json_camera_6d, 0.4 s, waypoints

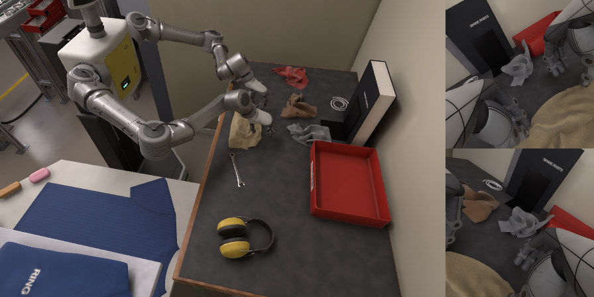R 170 -80 1137, 2 53 85, 100 7 -7, 45, tips 14 20 134, 25 81 135, 7 81 135, -11 82 131. L 160 -191 1226, -3 72 69, -96 -21 18, 0, tips 18 -46 133, 26 -58 135, 7 -58 135, -11 -54 131. Base. Camera 1820, -1 -62 -78
{"right": {"position": [0.170, -0.080, 1.137], "rotation": [0.098, -0.847, 0.522, 0.995, 0.073, -0.067], "gripper": 0.045, "thumb": [0.014, 0.020, 0.134], "index": [0.025, 0.081, 0.135], "middle": [0.007, 0.081, 0.135], "ring": [-0.011, 0.082, 0.131]}, "left": {"position": [0.160, -0.191, 1.226], "rotation": [-0.278, 0.661, -0.697, -0.960, -0.213, 0.181], "gripper": 0.000, "thumb": [0.018, -0.046, 0.133], "index": [0.026, -0.058, 0.135], "middle": [0.007, -0.058, 0.135], "ring": [-0.011, -0.054, 0.131]}, "base": [0.000, 0.000, 0.000]}

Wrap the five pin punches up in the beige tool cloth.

{"right": {"position": [0.173, -0.088, 1.134], "rotation": [0.040, -0.871, 0.489, 0.999, 0.026, -0.036], "gripper": 0.045, "thumb": [0.014, 0.021, 0.134], "index": [0.025, 0.082, 0.135], "middle": [0.007, 0.081, 0.136], "ring": [-0.011, 0.081, 0.131]}, "left": {"position": [0.154, -0.195, 1.220], "rotation": [-0.312, 0.615, -0.724, -0.949, -0.242, 0.204], "gripper": 0.000, "thumb": [0.018, -0.052, 0.131], "index": [0.024, -0.053, 0.133], "middle": [0.006, -0.058, 0.134], "ring": [-0.011, -0.054, 0.131]}, "base": [0.000, 0.000, 0.000]}
